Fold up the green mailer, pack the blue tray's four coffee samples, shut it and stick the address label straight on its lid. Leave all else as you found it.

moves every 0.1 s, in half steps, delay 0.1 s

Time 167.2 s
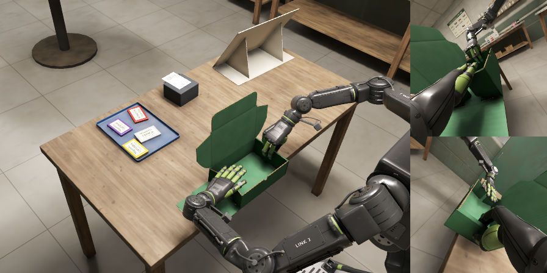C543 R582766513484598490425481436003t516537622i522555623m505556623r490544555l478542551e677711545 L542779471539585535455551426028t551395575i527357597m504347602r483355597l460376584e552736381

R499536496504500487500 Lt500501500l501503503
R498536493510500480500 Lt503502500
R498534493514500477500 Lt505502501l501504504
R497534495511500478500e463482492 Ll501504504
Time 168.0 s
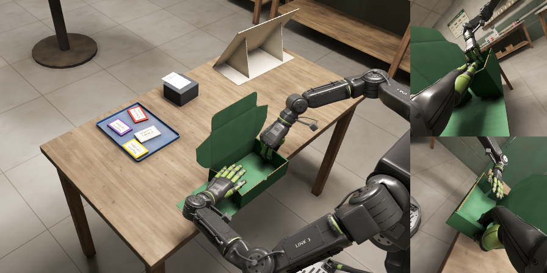C543 R582767512498600501424499435003t515537622i522554623m505555622r489543556l478542551e670703544 L542779471539585536455551427028t551395575i527357597m504347602r483355597l461377586e552736381

Ll500501499
Lt503502502
Lt503502503l499498497
R501530498t503523491i499492497m500492497 Lt501502503l499498497
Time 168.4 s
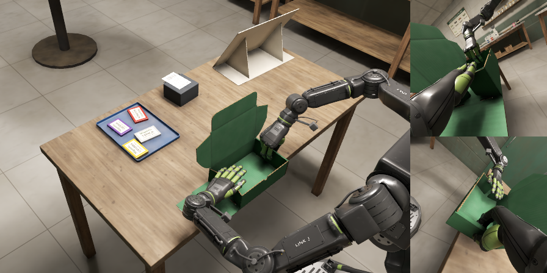C543 R582767512498600501424499435003t515537622i522554623m505555622r489543556l478542551e670703544 L542780471540585533456550426027t549394572i527357597m504347602r483355597l460378585e552736381

R501524498t501507498i500498499m500498499 Ll500500501
R501518498t500499500i500501500m500501500 Lt501502504l500499500
R501510498t500497499i500504500m500503500 Lt501502504l500500502
R503502499t500495500i500506501m500506501 Ll500501502
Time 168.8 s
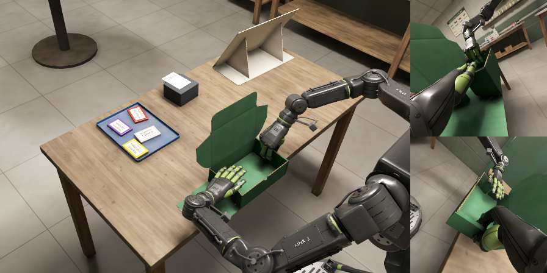C543 R582767512499600501424500435007t515533623i522555623m504555622r489543555l478542551e669703544 L542780471541585533456550426027t550394573i527357597m504347602r483355597l460376583e552736381

R503494499t500492501i501513502m501512502r500498505l500500503 Lt500503504
R504490501t501491501i502514502m501513503r500498507l501498505
R501492503498500499500t500495501i502513501m502512502r500499504l501497504 Ll500501502
R502496501i501507501m502508502r500500502l501498503 Lt500502504l500501502
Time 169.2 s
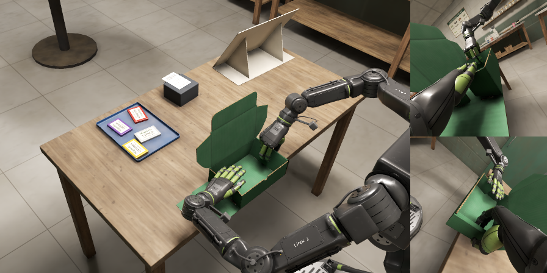C543 R582766512499600500424500435030t515525624i523570625m505569625r490541561l478541555e670703544 L542779471540585533455550426027t550395574i527357597m504347602r483355597l460377585e552735381

Ri500500501r500500502l501499503
Ri500495500 Ll500503503
Rm500498500r500500502 Lt500502502l500504504
Ri500495499m500495499r500500502l500500501
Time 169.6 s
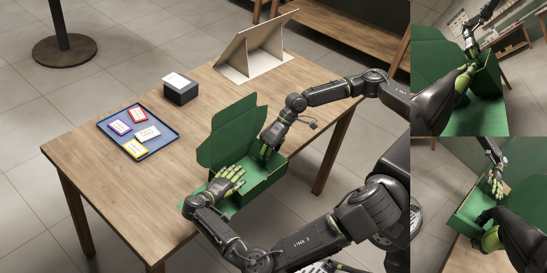C543 R582766512499600500424500435035t515524624i524573626m507575626r490541563l479539558e670703545 L542779471540585534455550426028t550395575i527357597m504347602r483355597l461377586e552735381

Ri500495499m499495499l500500501 Ll499500500
Ri499495499r500500502 Lt501501502
Ri499495500m499497500r500499502 Lt503502502
Lt501501502l499500500
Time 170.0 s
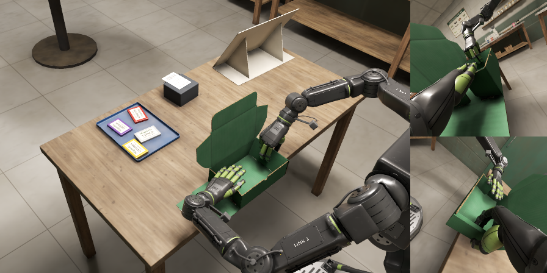C543 R582766512499600500424500435032t515524624i524570625m506571625r490541565l478539559e670703545 L542779471540585534455550426028t549395574i527357597m504347602r483355597l460377585e552735381

Rr501499502
Rr501499502
Rt500504500m500494499
Ri500498499r500500501 Ll500501501
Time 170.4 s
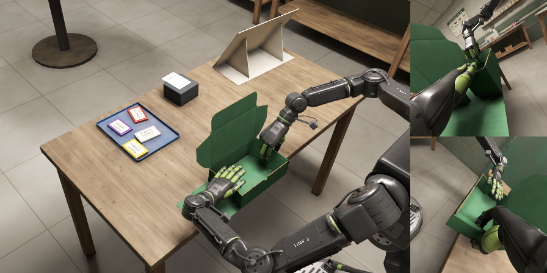C543 R582766512499600500424499435030t515524624i524569626m506570626r490540566l478539559e670703545 L542779471540585534455550426027t550394574i527357597m504347602r483355597l460377585e552735381

Rm501500500
Rt500504500m500501500
Ri500501500 Ll500501501
Rt500504500
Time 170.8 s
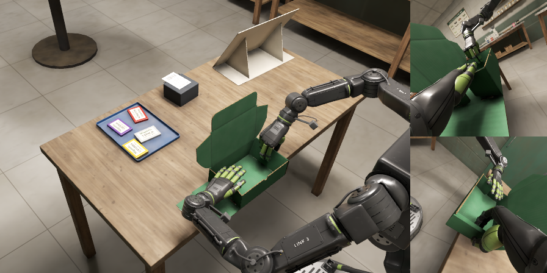C543 R582766512499600500424500435025t515528624i524568625m506569626r491540566l479539559e670703545 L542779471540585534455550426027t550394574i527357597m504347602r483355597l460377585e552735381

Rt500503500 Lt501502503
Rt500503500
Rt500501500
Rt501513496i499493499m500492497r500501499l500500499 Lt500502503
Rt503527489i498486496m500485494r500500497l501500497
Rt505535482i498481494m499481492
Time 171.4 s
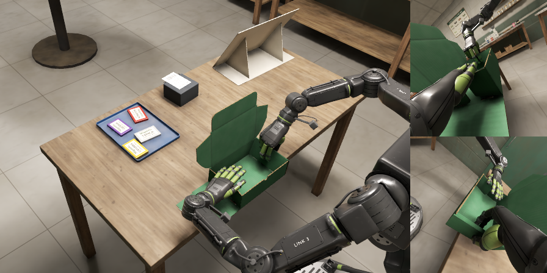C543 R582766512499600500424500435020t515533624i523568625m506568625r490540566l479539559e670703545 L542779471540585533455550426027t550394574i527357597m504347602r483355597l460377585e552735381

Ri499487495m499487494r499500497l501501497
Rt504532483i499491497m500491497r499500497l501500498
Rr500501497l500500498
Rl500500498
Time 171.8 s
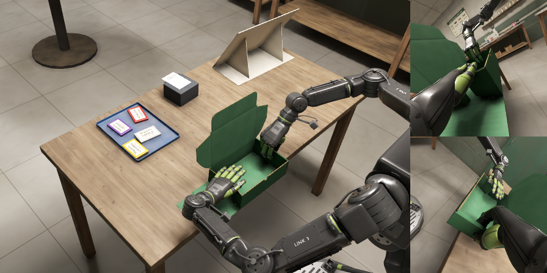C543 R583766513500600501424500435004t515539622i523558623m506558622r490541561l479540555e670703545 L542779471540585533455550426027t550395574i527357597m504347602r483355597l460377585e552735381

Rr500501497l500500498
Rm499490496l500501498
Rr500501497l500501498
hold
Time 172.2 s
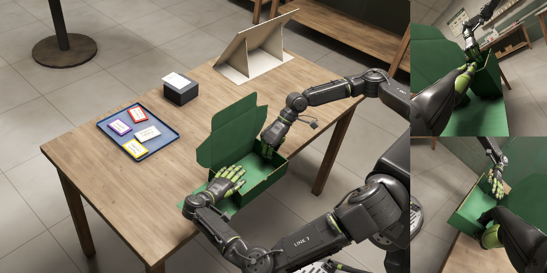C543 R583766513500600500424500435004t515540622i522559623m507559623r490542558l479540553e670703545 L542779471540585533455550426027t550395574i527357597m504347602r483355597l460377585e552735381

hold
Rl500501499
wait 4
R497502497487500515500
R501506498475500526500
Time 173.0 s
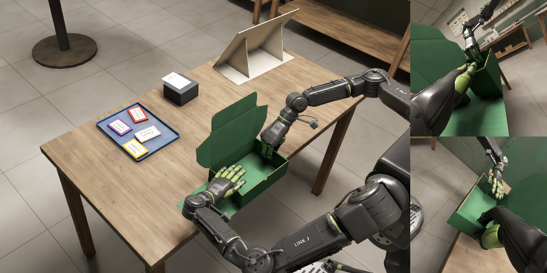C543 R583766513498600499424498435003t515540622i522559623m506559623r490543556l478541551e670703545 L542779471540585533455550426028t550395574i527357597m504347602r483355597l460377585e552735381

R502512501481500519500t503532483i499488496m499488495
R501520498493500508500
R499526497
R499532497t505532483i498487495m499486493
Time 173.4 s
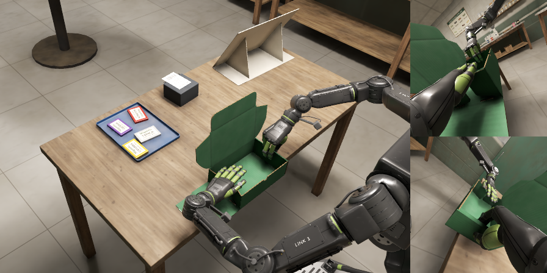C543 R582766513485598490426482436003t515540622i523558624m506559623r490544557l478541551e677710545 L542779471540585533455550426027t550395574i527357597m504347602r483355597l460377585e552735381

Ll501500501
hold
hold
R499536497 Lt501501502l501503503
R499538497 Ll501503504
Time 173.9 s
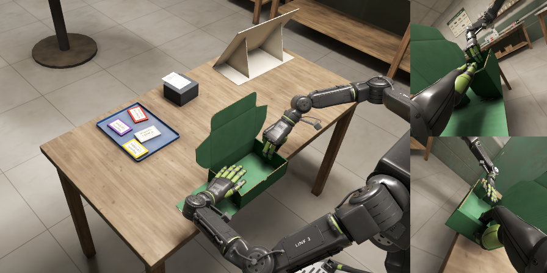C543 R582766513485598490426482436003t516540622i523558624m506558623r490544557l478541551e677710545 L542779471540585534455550426028t549395575i527357597m504347602r483355597l460376584e552736381

hold
Lt501502502l499500500
Lt501502501l500503503
R501540498 Lt500501501l500501501
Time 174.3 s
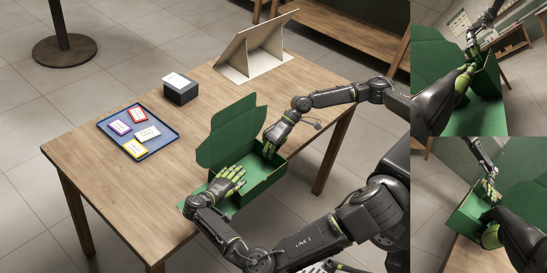C543 R582766513485598490426482436003t516540622i523558624m506558623r490544557l478541551e677711545 L542779471540585534455550426028t549395575i527357597m504347602r483355597l460377585e552736381

Lt500500501l500504504
Lt500500501l499500499
hold
Ll499499497
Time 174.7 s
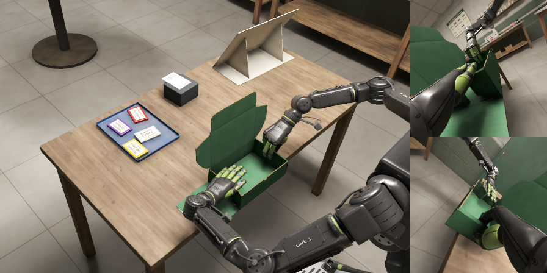C543 R582766513484598490426482435003t516540622i523558624m506558623r490544557l478541551e677711545 L542779471539585535455550427027t549394574i527357597m504347602r483355597l460379587e552736381

Lt501501501
R499540497501502490500 Ll500499498
R497542495505502485500 Ll500499498
R497544495507500483500e470490495 Ll500500497
R497544495507500483500e473494494
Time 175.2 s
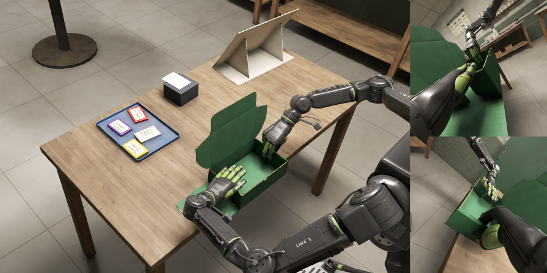C543 R582766513487599492425485436003t516540622i523558624m506558623r490544556l478541551e675709545 L542779471539585534455550426027t548394574i527357597m504347602r483355597l460378586e552736381

R497546495508500482500e473500492 Ll500501499
R497546495507502483500e473502492 Ll500499499
R495502503500500500500e502500501 L495504503500500500500
Ll500500501
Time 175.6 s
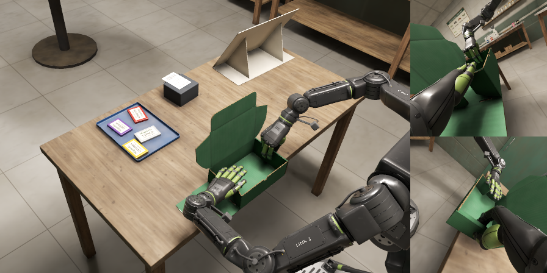C543 R582767513496600499424496435003t516540622i523558623m506558623r490543555l478541551e671704545 L543780471540585533455550426026t549393573i527357597m504347602r483355597l460377584e552736381

L497504501
Lt500501502
hold
hold
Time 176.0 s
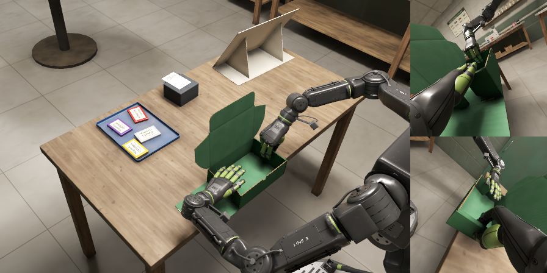C543 R581766513494600498424494435003t516540622i523558624m506559623r490543556l478541551e672705545 L542779471540585533455550426027t550395574i527357597m504347602r483355597l460377585e552735381

hold
R501502496t504528486i498488495m499487494 L505516497
R501498496t501514495i499494498m499494498 L508526496
R501498498t500499500i500501500m500501500 L508526496t500501501l500499500
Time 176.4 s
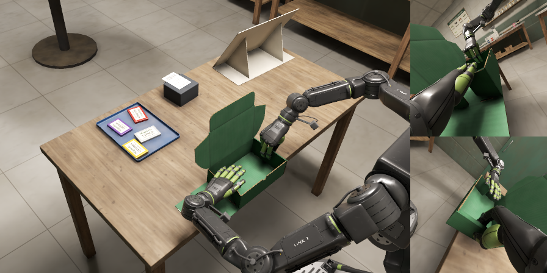C543 R581766513494600498424494435003t516540622i523558624m506559623r490543556l478541551e672705545 L542779471540585534456551426027t550394574i527357597m504347602r483355597l460377585e552735381

Rt500498500i500503500m500502500
Rt500496500i500504500m501504500 Ll500501501
Rt500488500i501510500m500510500r500499502l500499501
Rt500485501i501512501m500511501r500498506l501498505 Lt501502503
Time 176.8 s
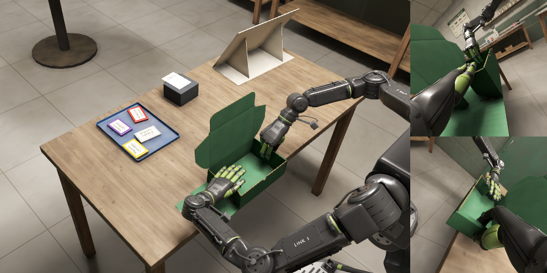C543 R581766513494600498424494435012t515536623i523563624m507563624r490543556l478541551e672705545 L542780471540585534456551426026t548394573i527357597m504347602r483355597l460377585e552736381

Rt500490501i501511501m500510501r500499505l500499504 Lt500502504
Ri500508501m500506501r500499503l501498504 Ll500501501
Ri500501501r500500502l500499504
Ri500497500
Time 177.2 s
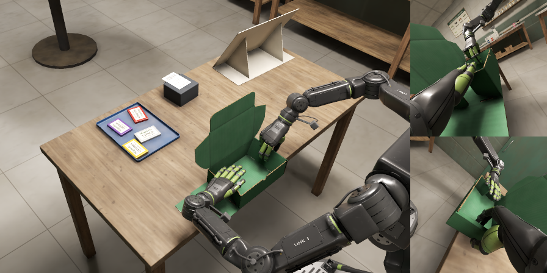C543 R581766513494600498424494435037t515524624i524576625m507575625r490541561l479539556e672705545 L542780471540585534456551426026t549393573i527357597m504347602r483355597l460378585e552736381

Ri500493500m500499501r500500502l500501503 Ll500501502
Ri500493499r499500503 Lt500502504
Ri500493499m500497500 Ll499500500
Ri499494499m500495499r499500504
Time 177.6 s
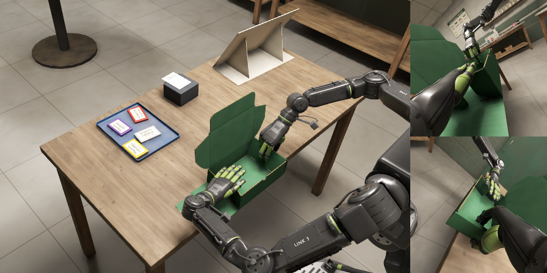C543 R581766513494600498424494435035t515524624i524572626m506575626r490541564l478539559e672705545 L542780471540585534455551426027t549394574i527357597m504347602r483355597l460378586e552736381

Ri499494499m500495499r500499504 Lt500503504
Lt501503504
Ri500495499
R502502501r500500503 Ll501500500
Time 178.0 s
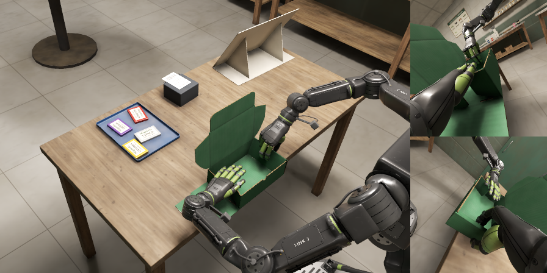C543 R581765513493600498424494435031t515524624i524569625m507570625r490540566l478539560e672705545 L542780471540585534456551426027t549394574i527357597m504347602r483355597l459377585e552736381

Rt500503500i500498500m500499500r500500501 Lt501502504
R498502499499500496500t500504500i499500500m499500500r500501500
R495504496500500492500m499500500 Lt501503504
R493504496503498490500t500503500m500501500 L505526497
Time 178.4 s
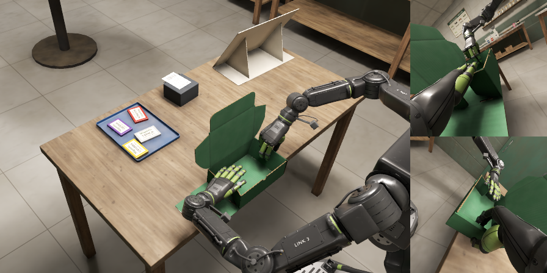C543 R581765513495600498424495435028t515527624i524570625m506570625r490540566l478539560e672704545 L542779471541585534456551426027t551395575i527357597m504347602r483355597l460377585e552736381

R493504496503498490500t500503500m501500500 Lt500503503
Rt500503500 Lt503503503
Rt500503500i501500500r500500501 Lt502503504
R500502500501500498500t500503500
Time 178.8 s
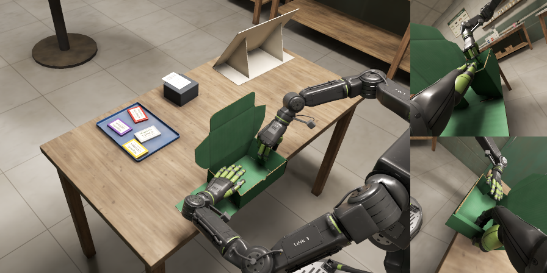C543 R580766512500600500424499435025t515530624i523570625m507571625r490540565l478539560e668703544 L542780471541585534456551426028t550395574i527357597m504347602r483355597l461377585e552736381

Ll499500500
Rt500498500 Lt501502503
Rt500502499i499497499m499498499
Rt500507498i499495499m499495499r500500498l501500498 Lt500502503
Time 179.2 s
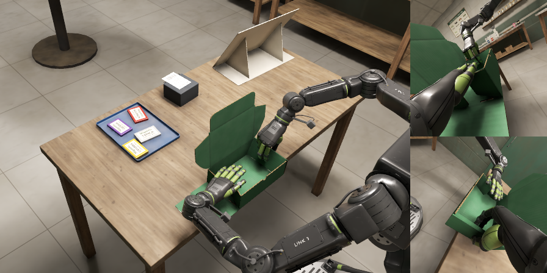C543 R580766512500600500424500435024t515531624i524570625m507571625r490540565l478539560e668703544 L542780471541585534456551426028t551395574i527357597m504347602r483355597l460377585e552736381

Rt500506498i499497499m500496499r500500497 Ll500500501
Rt500506499i500497500l501500497
Rt500506498r500500497
Rt500507498i500497499m500497499r500500497l500500498 Lt501502503
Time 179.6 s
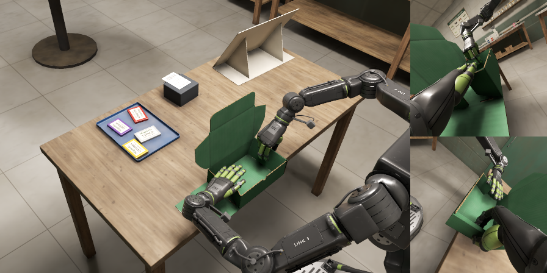C543 R580766512501600500424500435020t515533623i524568625m507568625r490540563l479540557e668703544 L542779471540585534456551426027t550394574i527357597m504347602r483355597l460376584e552736381

R499500497t501508498i499496499m500496499l500500498
Rr500501497l500501498
Rl501501498
Rt501508498r500501497l500501498
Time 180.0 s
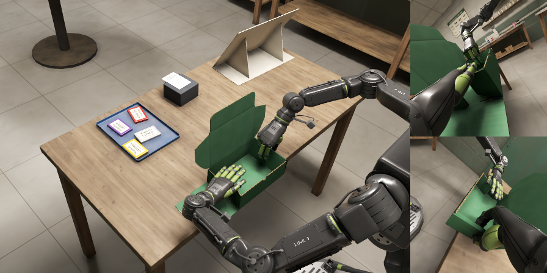C543 R580766513501600500424500435017t515534623i523566625m507566624r490541559l479540554e668703544 L542779471540585534455551426027t550394574i527357597m504347602r483355597l460376584e552736381

Ri500497500l500501498
Rr500501498l500501498
Rt501509498 Lt500501502
Ri500497499r500501499
Rt501511497i500496499m499497499r499501499
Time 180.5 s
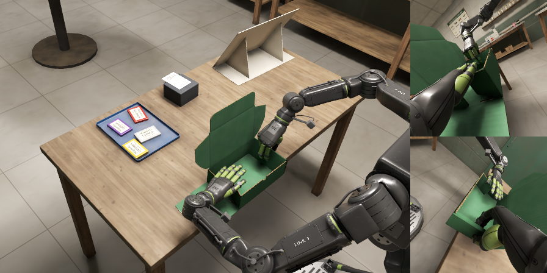C543 R580766513501600500424500435016t515534623i523565625m507565624r490542556l478542551e668703544 L542779471540585534455551426027t550394574i527357597m504347602r483355597l460376584e552736381

Rt501513496i500495499m499496499 Lt500502503
Rt501514496m500496499 Lt501502503l500501500
Rm500496499r500501500
Ri499496499 Lt501502503
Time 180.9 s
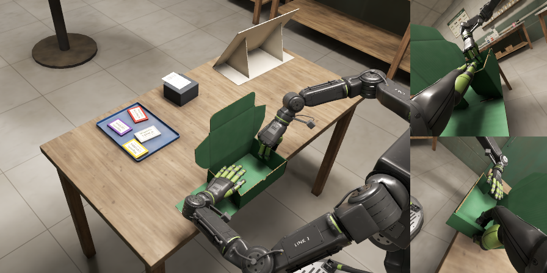C543 R581766513501600500424500435012t515536623i524563625m506563624r490542556l478542551e668703544 L542780471540585534455551426027t550394574i527357597m504347602r483355597l460377585e552736381

Ll500502500
Lt501503504l499501500
Rm500499500 Ll499499499
Lt500503504l500500501
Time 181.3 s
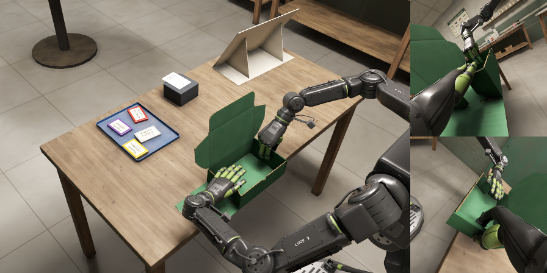C543 R581766513501600500424501435010t515537623i523562625m506562624r490543556l478542551e668703544 L542780471541585534456551426027t551394573i527357597m504347602r483355597l460379585e552736381

Lt500502504l500498498
Lt500502504l500499499
Rt501514495i500497499m500497499 Ll500499500
Rt501517493i500495498m500496498 Lt500502504l500500501
Rt501519493i499493498m500494499 Lt501503504l500501502
Rm500495499 Lt502503504l501503504
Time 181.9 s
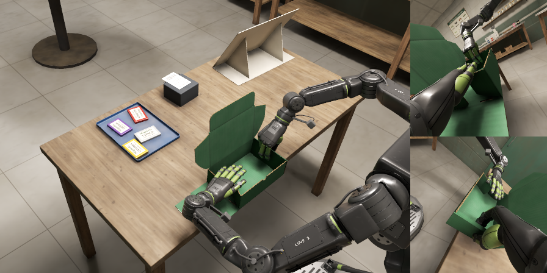C543 R581766513501600500424501435009t515537623i523561624m506561624r490543556l478542551e668703544 L542780471541585534456551426027t551394574i527357597m504347602r483355597l460376583e552736381

Rt502518493
hold
Lt501503504
Lt501503504l500501501
